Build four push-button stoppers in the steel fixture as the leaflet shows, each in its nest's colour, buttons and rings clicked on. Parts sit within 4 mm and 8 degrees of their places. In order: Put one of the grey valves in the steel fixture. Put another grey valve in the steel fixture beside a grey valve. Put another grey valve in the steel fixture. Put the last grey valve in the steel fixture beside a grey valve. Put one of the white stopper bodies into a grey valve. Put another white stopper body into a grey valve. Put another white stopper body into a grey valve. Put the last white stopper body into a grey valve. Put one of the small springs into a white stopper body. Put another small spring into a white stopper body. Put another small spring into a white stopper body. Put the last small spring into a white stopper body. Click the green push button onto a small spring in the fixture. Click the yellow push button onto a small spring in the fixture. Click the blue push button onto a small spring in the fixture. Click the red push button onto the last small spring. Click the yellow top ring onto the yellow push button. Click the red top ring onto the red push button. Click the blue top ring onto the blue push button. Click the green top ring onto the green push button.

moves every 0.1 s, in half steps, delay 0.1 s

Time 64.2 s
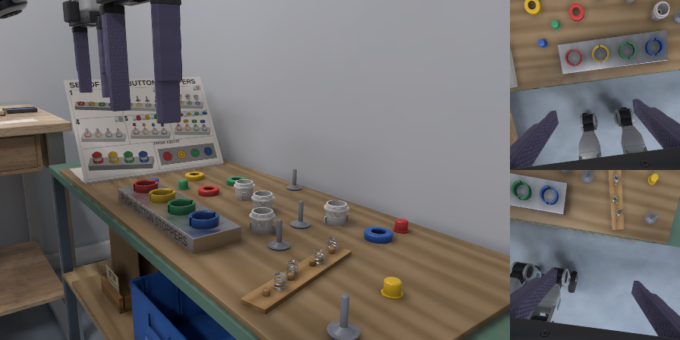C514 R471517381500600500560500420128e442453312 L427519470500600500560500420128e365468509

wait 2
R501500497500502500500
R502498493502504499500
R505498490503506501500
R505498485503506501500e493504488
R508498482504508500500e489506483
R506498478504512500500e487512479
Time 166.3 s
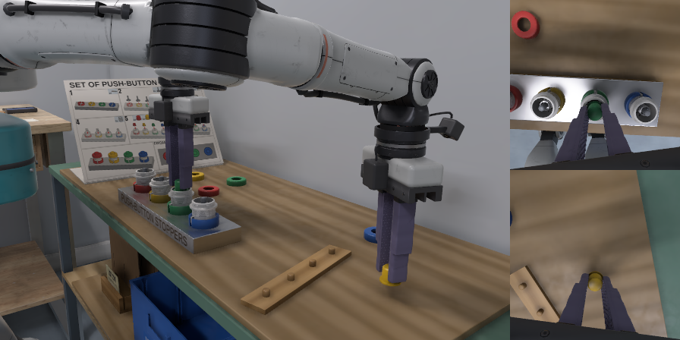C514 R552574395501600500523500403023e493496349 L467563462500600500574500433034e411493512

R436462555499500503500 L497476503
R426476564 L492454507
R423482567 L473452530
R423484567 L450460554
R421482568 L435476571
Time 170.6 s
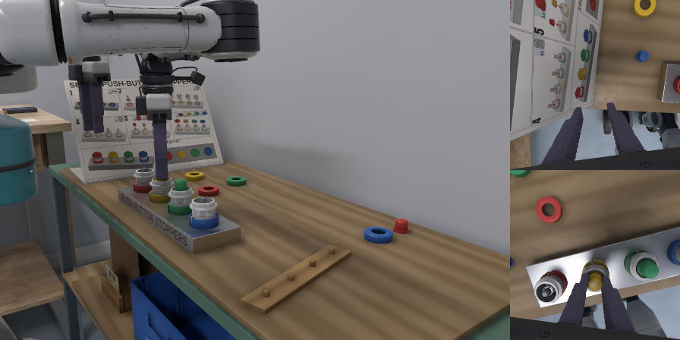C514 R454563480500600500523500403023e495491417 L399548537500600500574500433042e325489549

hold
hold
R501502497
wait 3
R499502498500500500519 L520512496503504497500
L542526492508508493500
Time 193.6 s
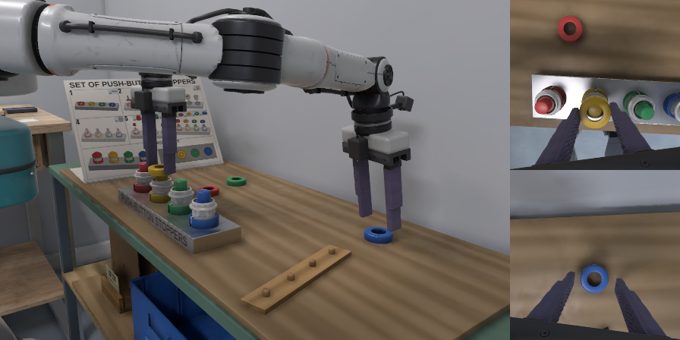C514 R562575445515599507542500409069e502500385 L454560480500600500574500433052e398494530

hold
L501510502
L501522502
L500524500
L502522499
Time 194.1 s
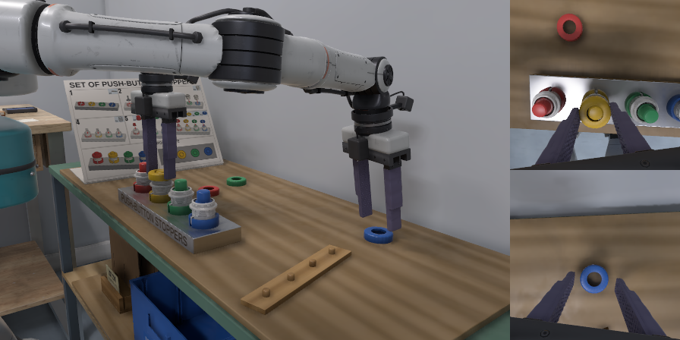C514 R562575445515599507542500409069e502500385 L454564480500600500574500433052e398496530

L500520500
L500518500
L500524500
L498528501
L500528500
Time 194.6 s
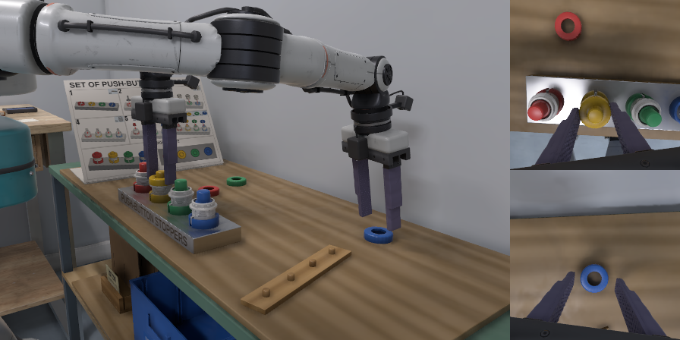C514 R562575445515599507542500409069e502500385 L454565480500600500574500433052e398497529

L500526500
L498516501
L498506501
hold
L498506501
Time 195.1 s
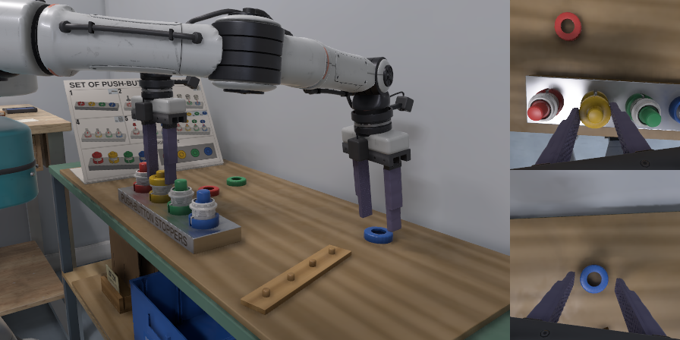C514 R562575445515599507542500409069e502500385 L454565480500600500574500433052e398497530

L498506501500500500500
hold
L500500500
hold
hold
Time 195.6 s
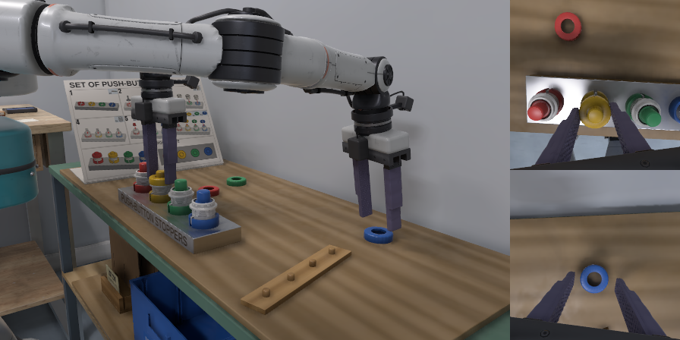C514 R562575445515599507542500409069e502500385 L454565480500600500574500433052e397497530

hold
L500500500500500500517
hold
hold
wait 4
L500486500
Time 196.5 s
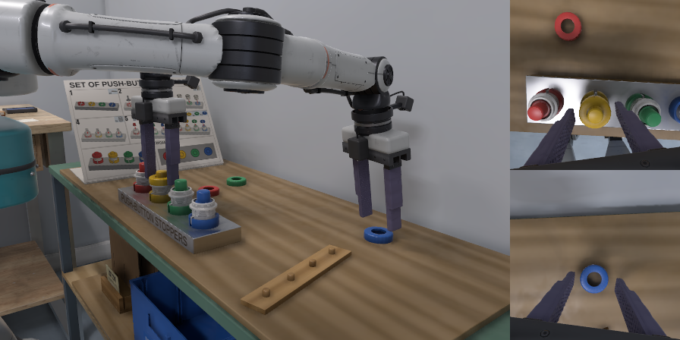C514 R562575445515599507542500409069e502500385 L454565480500600500574500433069e398497530

L498466501
L504444509
L513428521
L526450544
L542486567
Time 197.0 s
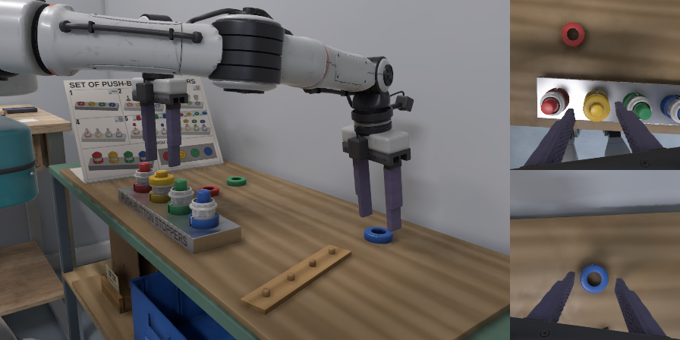C514 R562575445515599507542500409069e502500385 L455553482500600500574500433069e397491530

L548516578
L546536579
L545546577
L545548575
L541556566
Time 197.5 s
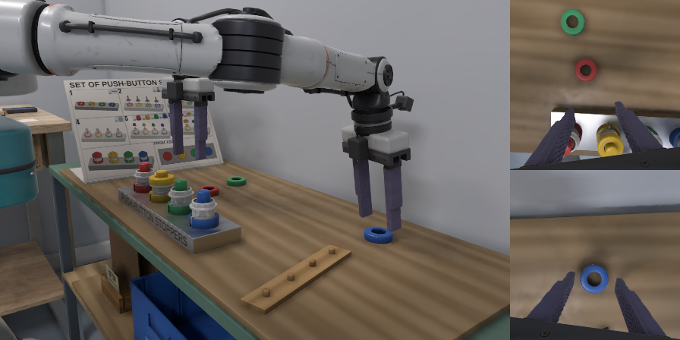C514 R562575445515599507542500409069e502500385 L469559504500600499574500433069e398495529

L534568553
L522568534
L511558517
L505536507
hold
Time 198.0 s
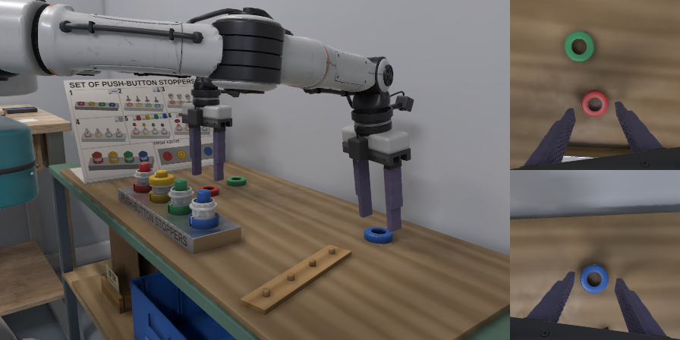C514 R562575445515599507542500409069e502500385 L475574515500600500574500433069e401501526

L500502500
hold
hold
L502512499
L502526499
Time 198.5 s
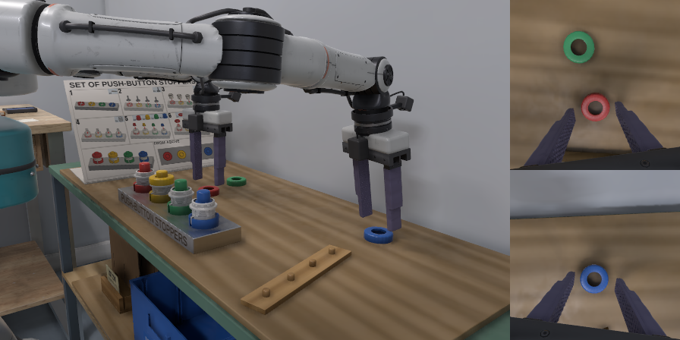C514 R562575445515599507542500409069e502500385 L475576515500600500574500433069e401502526

L500530500
L498526501500500500471
L500518500
L502508499
hold
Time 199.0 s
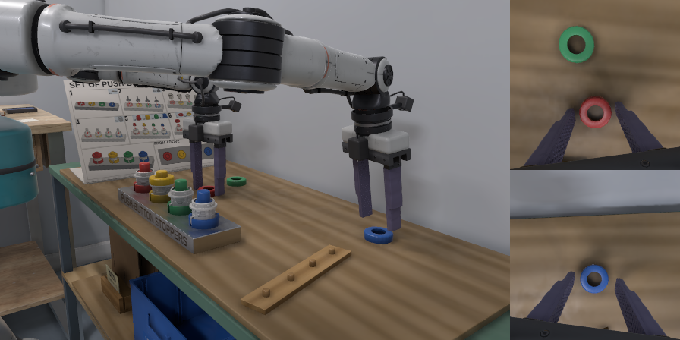C514 R562575445515599507542500409069e502500385 L475582515500600500574500433069e401505525

hold
hold
hold
hold
L496478500
L490456495
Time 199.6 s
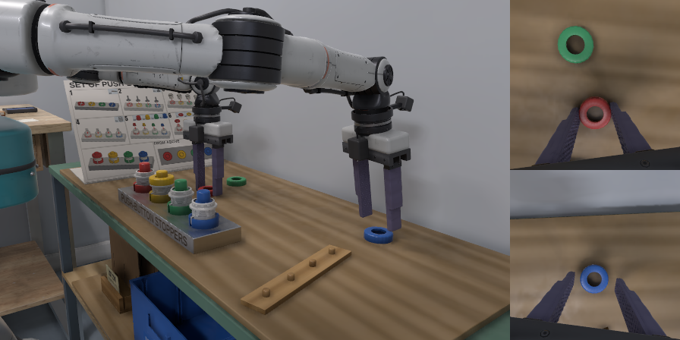C514 R562575445515599507542500409069e502500385 L475582515500600500574500433052e401505525

L473440487
L455434479
L444430473
L436432469
L434432468
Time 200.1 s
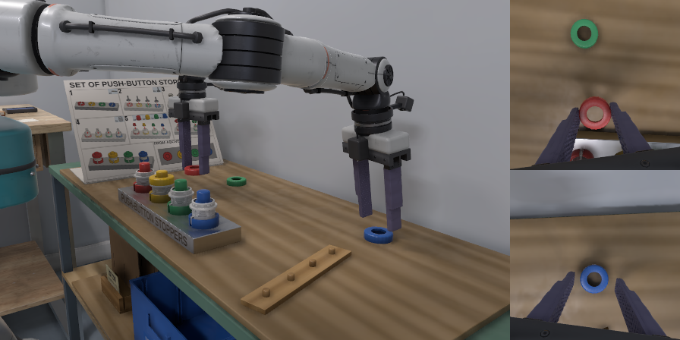C514 R562575445515599507542500409069e502500385 L466566510501600500574499433052e394497533

L433432466
L428440466
L428456464
L438502468
L454542477e481512512
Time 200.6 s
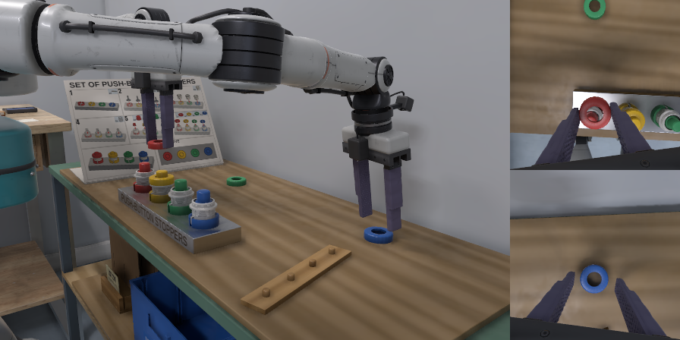C514 R562575445515599507542500409069e502500385 L447550501501600500574499433052e383490541

L474554489e488520509
L490544495
L499526498
hold
L500500500
